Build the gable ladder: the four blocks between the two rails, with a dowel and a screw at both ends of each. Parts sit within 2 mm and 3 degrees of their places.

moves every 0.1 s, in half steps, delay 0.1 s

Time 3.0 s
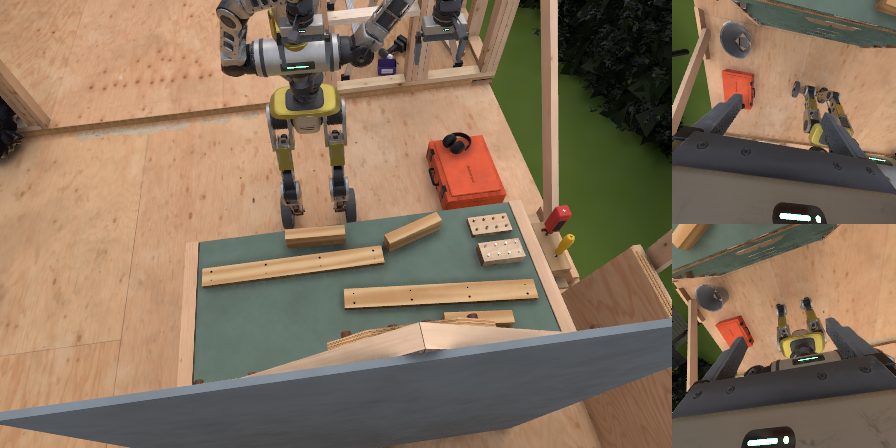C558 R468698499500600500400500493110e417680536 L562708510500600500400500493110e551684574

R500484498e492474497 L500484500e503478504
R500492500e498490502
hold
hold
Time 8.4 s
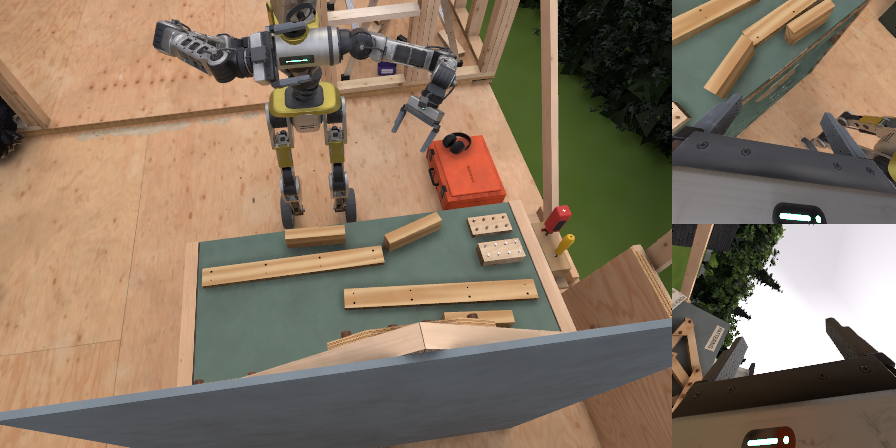C558 R471663459596476488492433573110e372689518 L543764482457580458430500572110e580756567

R388580366636532451500
R391610386632528451500
R399632411627526454500
R411644438619524457500
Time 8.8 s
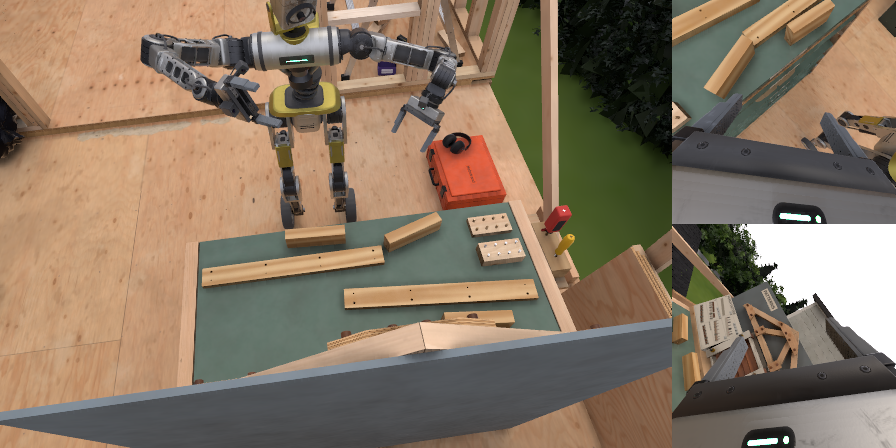C558 R445685431577484438463409479110e355702518 L543764482457580458430500572110e580756567

R422646464612522460500
R436644489602520463500
R449632507591518469500
R460616518577516475500
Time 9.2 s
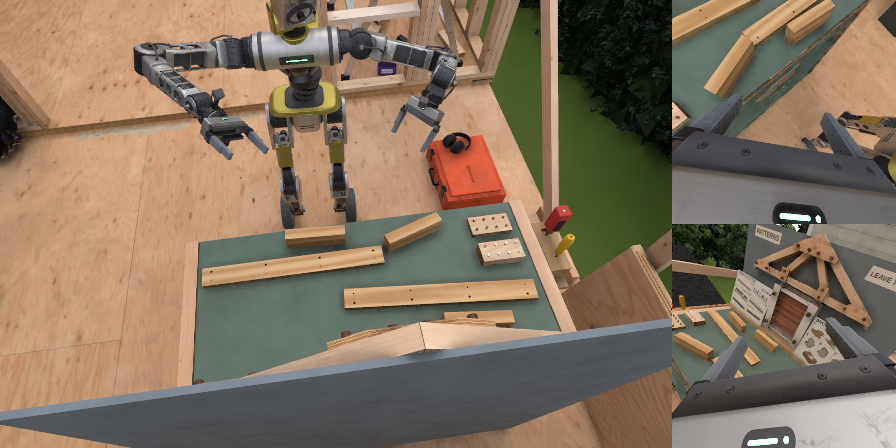C558 R432712427567513427439453436110e348708520 L543764482457580458430500572110e580756567

R469596525564514479500
R478576527552510485500
R487554524539506489500
R492534515523504493500
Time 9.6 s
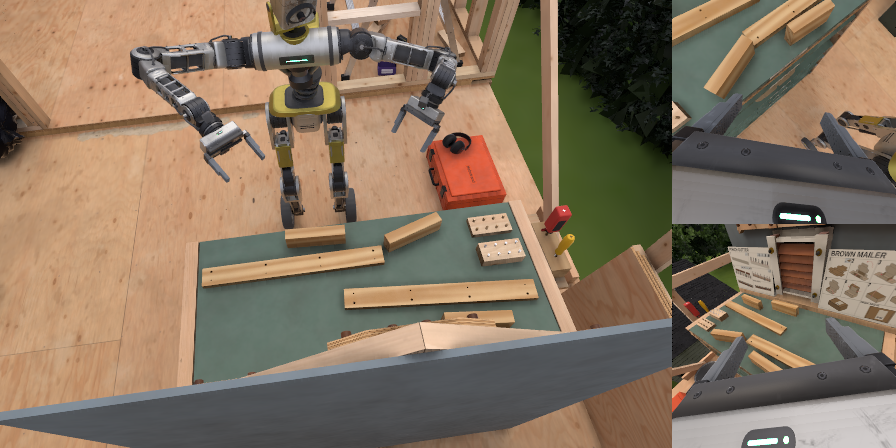C558 R426731432564535432429493430110e343713523 L543764482457580458430500572110e580756567

R497516506510502499500
hold
hold
R500498500500500500500
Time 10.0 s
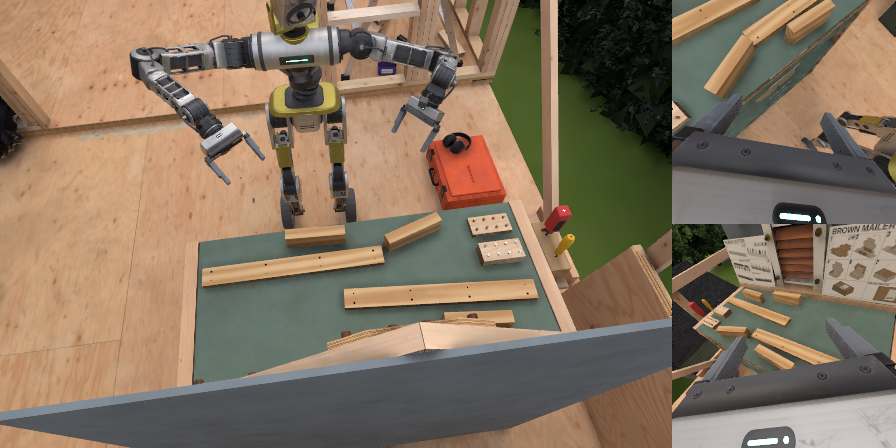C558 R425735433564539434428500431110e342714523 L543764482457580458430500572110e580756567

hold
B501500505
B504500516
B508500532
R504502497 L502502500 B511501547
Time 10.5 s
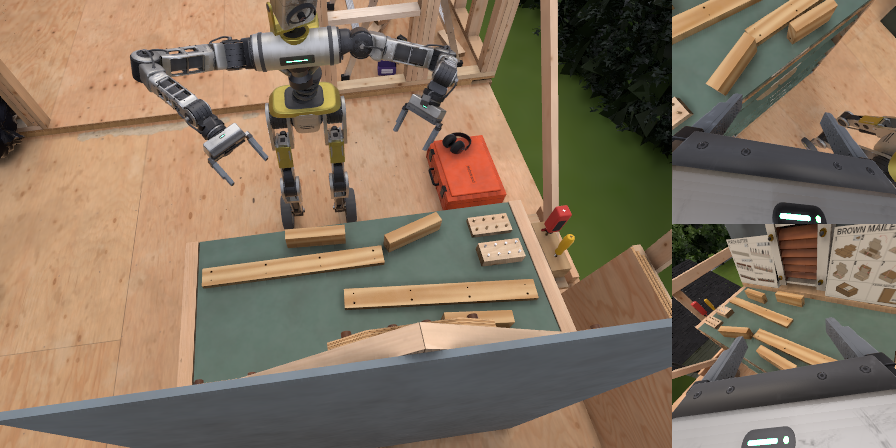C558 R430734432566539436430500429110e343714521 L546764484458580456428500570110e581756569

L502502502 B514501559
R504500499 L503500504 B516501567
B517501572
B517501572
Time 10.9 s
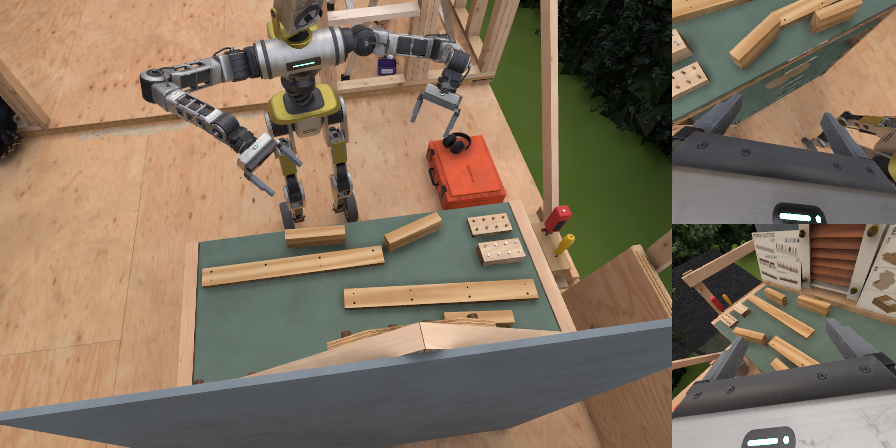C558 R459734424576539448444500417110e356714498 L564764497467580450417500556110e582756585

B516501568
B514501559
B512500548
B508500534
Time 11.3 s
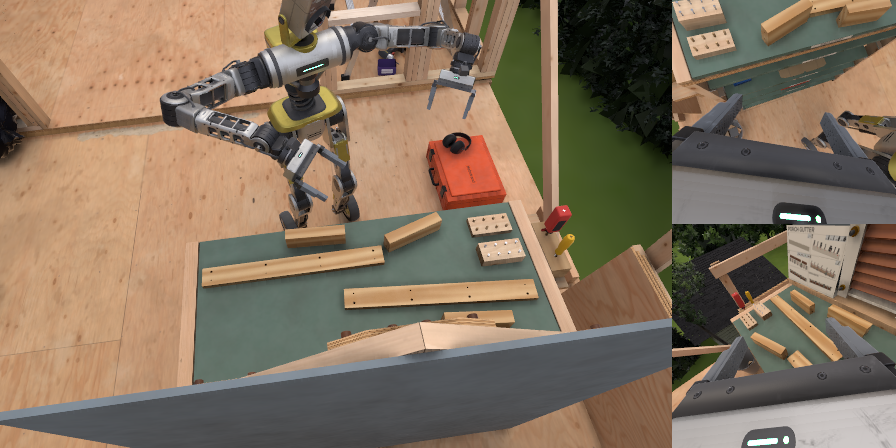C558 R490735422585539464461500408110e376714474 L579764514477580444408500539110e580756604

L498500498 B504500518
R494500501 L497500496 B505500501
B514500488
B528500477
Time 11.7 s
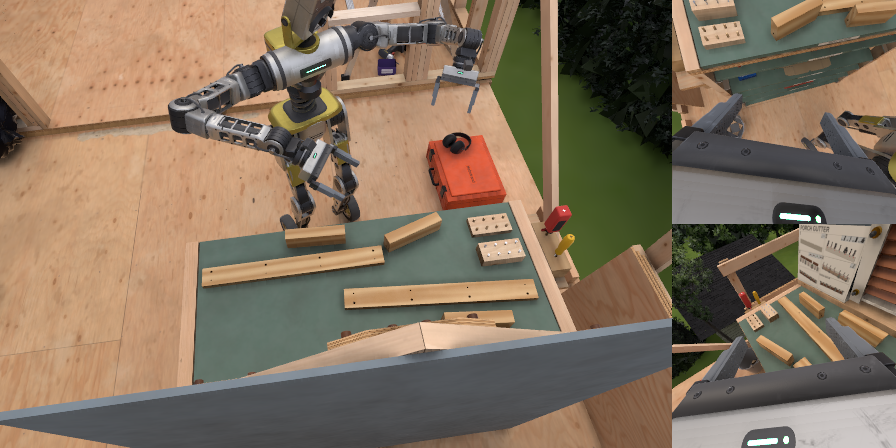C558 R497734421586539467464500407110e383714466 L582764516479580443406500535110e579756609

R503504494 B542499467
B553498459
R499502496 L499500496 B560497454
B562497452
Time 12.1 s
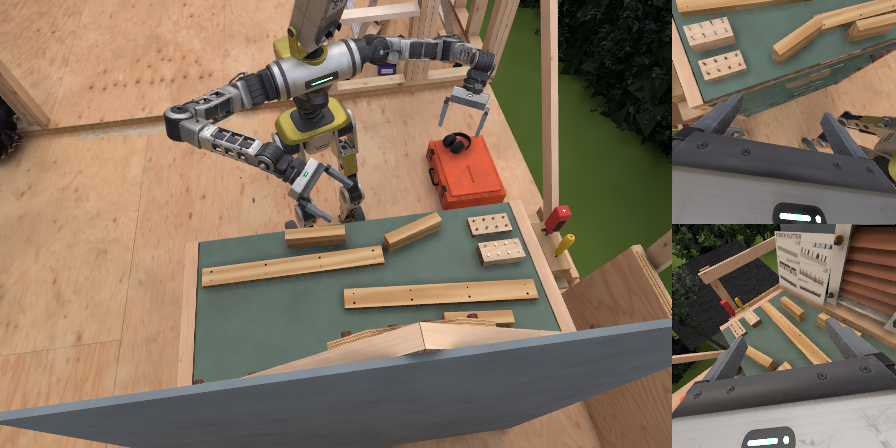C558 R490734401582539458455500411110e381714460 L585764487473580446410500544110e590756584

B561497452
B556498455
B549498462
B537499471
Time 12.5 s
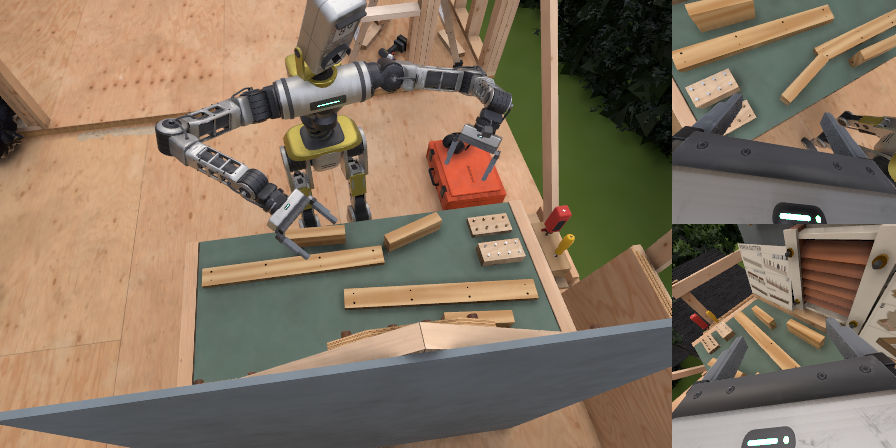C558 R477735375576539448443500418110e378714448 L583764446466580450417500556110e602756541

B524499481
B510500491
R501496506 L501498506
hold
